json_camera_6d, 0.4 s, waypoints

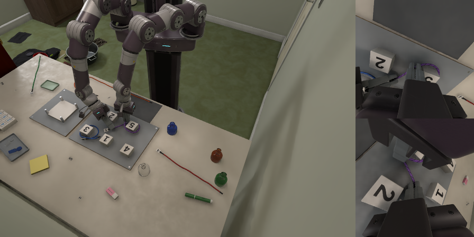R -350 42 1130, 49 78 40, 28 30 -91, 5. L -277 1 1152, -9 65 76, 97 23 -8, 5. Base. Camera 956, 5 -61 -79
{"right": {"position": [-0.350, 0.042, 1.130], "rotation": [0.828, -0.556, 0.071, 0.276, 0.295, -0.915], "gripper": 0.005}, "left": {"position": [-0.277, 0.001, 1.152], "rotation": [0.226, -0.729, 0.646, 0.970, 0.229, -0.081], "gripper": 0.005}, "base": [0.000, 0.000, 0.000]}

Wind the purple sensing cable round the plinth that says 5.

{"right": {"position": [-0.333, 0.044, 1.129], "rotation": [0.809, -0.574, 0.129, 0.331, 0.264, -0.906], "gripper": 0.000}, "left": {"position": [-0.264, -0.008, 1.168], "rotation": [0.433, -0.668, 0.605, 0.897, 0.381, -0.223], "gripper": 0.000}, "base": [0.000, 0.000, 0.000]}
